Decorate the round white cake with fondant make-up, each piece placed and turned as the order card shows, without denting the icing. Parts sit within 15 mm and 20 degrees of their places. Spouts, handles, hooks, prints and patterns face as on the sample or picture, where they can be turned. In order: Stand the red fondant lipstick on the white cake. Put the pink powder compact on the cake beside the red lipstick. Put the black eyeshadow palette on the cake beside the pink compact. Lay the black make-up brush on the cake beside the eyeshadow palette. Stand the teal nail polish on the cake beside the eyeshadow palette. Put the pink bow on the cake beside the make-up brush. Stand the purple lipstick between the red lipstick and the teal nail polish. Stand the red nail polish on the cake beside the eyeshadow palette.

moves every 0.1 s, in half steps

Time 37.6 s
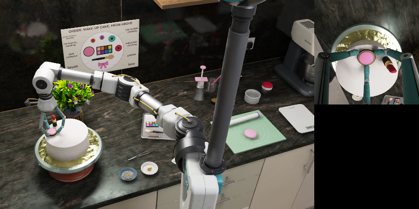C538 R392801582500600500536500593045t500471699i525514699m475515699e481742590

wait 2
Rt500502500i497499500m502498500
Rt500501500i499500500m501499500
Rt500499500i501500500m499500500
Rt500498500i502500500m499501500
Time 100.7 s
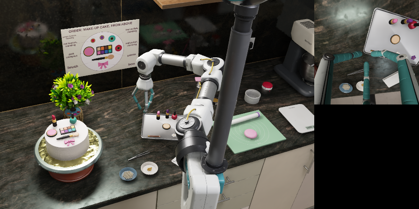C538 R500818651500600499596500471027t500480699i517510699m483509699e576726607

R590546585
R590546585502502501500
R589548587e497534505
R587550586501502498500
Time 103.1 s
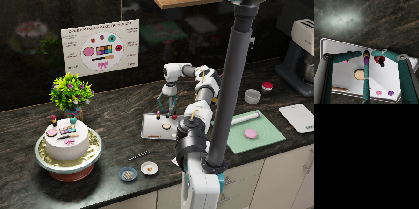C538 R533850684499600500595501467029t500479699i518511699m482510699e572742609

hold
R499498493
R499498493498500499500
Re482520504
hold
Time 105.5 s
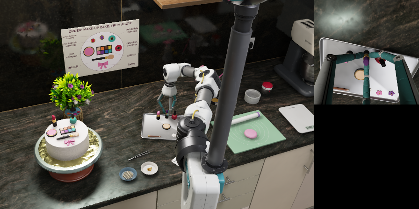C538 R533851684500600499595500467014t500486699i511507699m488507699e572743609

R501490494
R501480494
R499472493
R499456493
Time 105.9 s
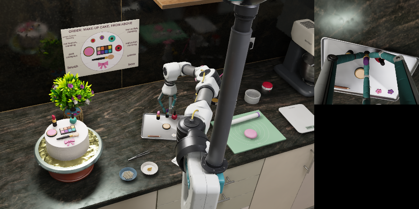C538 R533849684500600500595500467014t500487700i511507699m488507699e573741609

R499442493
R492426489
R478416481
R458408468e501470498
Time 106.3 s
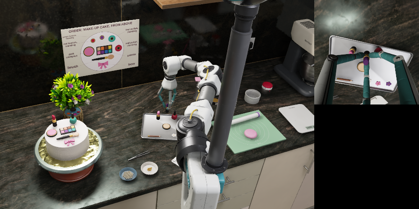C538 R532837683500600500595500467014t500487699i511507699m488507699e576735608

R440406456i495495498m505499499e499470497
R424408447e491470500
R417412443e483474502
R409416441
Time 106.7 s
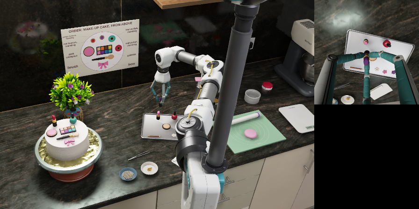C538 R520821675500600500595500467013t500487699i511506699m488508699e577728607

R406420438
R405424437500500500500
R405426437
R403430436i494497498m504497499e454500514
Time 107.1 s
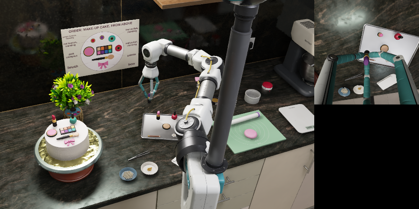C538 R505810666500600500595500467013t500487699i511506699m489508699e573724607

R401432435e446506516
R399434434e440514518
R399436434
R399438431
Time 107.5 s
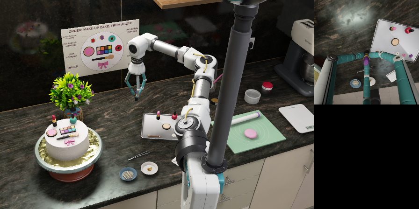C538 R485796654500600500595500467013t500487699i511507699m488507700e565724610

R399440431
R399442431
R396444432
R397448430
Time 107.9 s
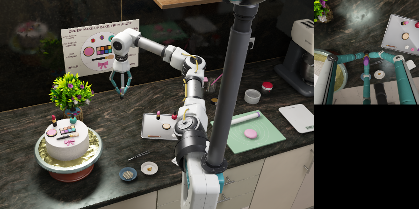C538 R467786642500600500595500467013t500487699i511507699m488507700e551728612

R395452429
R395454429
R395458429
R402464433
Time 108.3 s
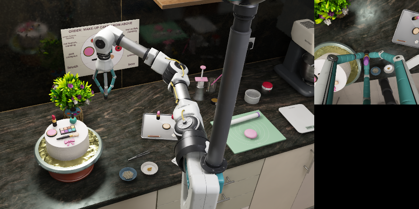C538 R448779631500600500594500467013t500487699i511507699m488507700e530737612

R407470436
R409472437
R405474432
R398480429
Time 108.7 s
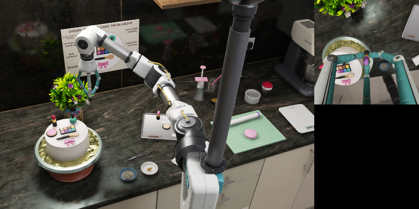C538 R431774620500600500594500467013t500487699i511507699m488507700e511739608

R392492426
R395506429
R404522434
R420532445
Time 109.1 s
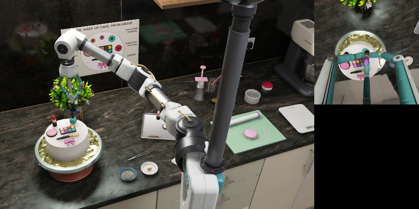C538 R411775608501600500595499467013t500487699i511507699m488507700e493737599

R441540459
R462538470i494498498m505497498
R478532481
R491520488e495496497
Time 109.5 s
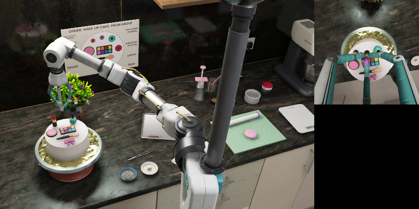C538 R402782602500600500594500467013t500487699i510507699m488507700e487739594

R498510495
hold
hold
hold
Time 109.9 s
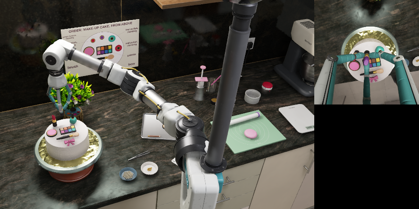C538 R401784602500600500595500467013t500487699i510507699m488507700e487738595

hold
hold
R505496498
R507496499t500503499i494496498
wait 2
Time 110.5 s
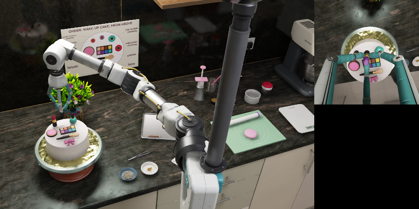C538 R402784602500600500595500467013t500487699i510507699m488507699e487738595

hold
R503504495
R503516495
R504530497
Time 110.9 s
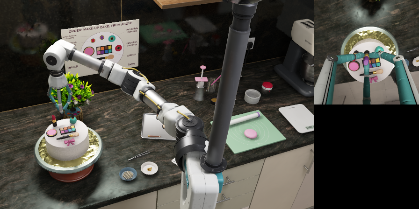C538 R402785602500600500595500467013t500487699i510507699m488507699e488739595

R504540497
R504540497
R502536496
R502526496
